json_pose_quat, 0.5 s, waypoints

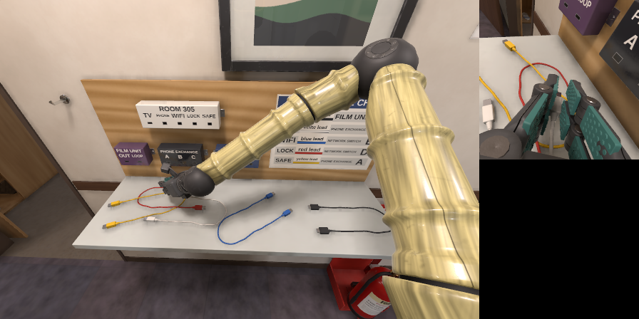R 662 184 94, 58 60 -56, 72 -70 0, 14. Head -7 36. Camera 137 -11 573, 80 -10 -59, -13 -99 0
{"arm": {"position": [0.662, 0.184, 0.094], "rotation": [0.184, -0.813, -0.342, -0.434], "gripper": 0.014}, "head": [-0.129, 0.631]}

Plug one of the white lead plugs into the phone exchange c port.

{"arm": {"position": [0.649, 0.143, 0.116], "rotation": [0.059, -0.868, -0.102, -0.483], "gripper": 0.000}}
